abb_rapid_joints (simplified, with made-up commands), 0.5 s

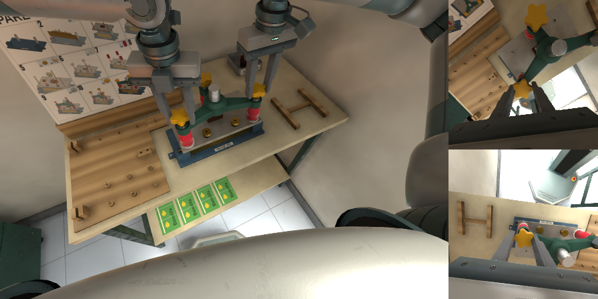R joints 98 43 -84 118 101 -97 -117, 516 -191 190, 0 0 -100, -24 97 0, 47. L joints 107 22 -94 120 105 -85 86, 456 32 186, 0 0 -100, -20 -98 0, 47. Torso joints 688. Base. Camera 123 -14 548, 51 -10 -85, -20 -98 0
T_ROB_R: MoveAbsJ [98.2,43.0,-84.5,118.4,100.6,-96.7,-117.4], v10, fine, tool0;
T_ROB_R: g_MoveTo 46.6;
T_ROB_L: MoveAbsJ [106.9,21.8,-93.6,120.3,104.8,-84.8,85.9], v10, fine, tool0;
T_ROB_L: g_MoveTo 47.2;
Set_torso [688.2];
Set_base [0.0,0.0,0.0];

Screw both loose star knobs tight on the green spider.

T_ROB_R: MoveAbsJ [101.9,42.8,-89.6,118.7,101.7,-93.4,-46.7], v50, fine, tool0;
T_ROB_R: g_MoveTo 36.8;
T_ROB_L: MoveAbsJ [102.4,22.4,-88.4,120.8,102.9,-89.3,24.2], v50, fine, tool0;
T_ROB_L: g_MoveTo 37.4;
